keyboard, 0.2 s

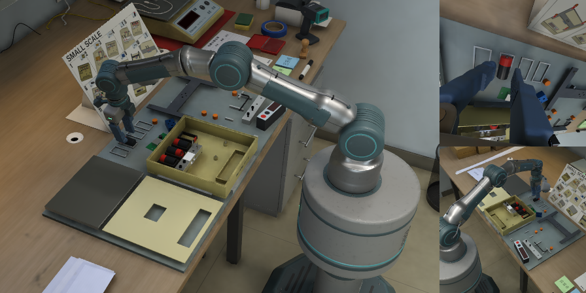R -288 1196 1439, 10 98 18, 43 -21 88, 33. Base. Camera 1259, 1 66 75, 100 -1 0

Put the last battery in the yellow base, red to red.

> f2
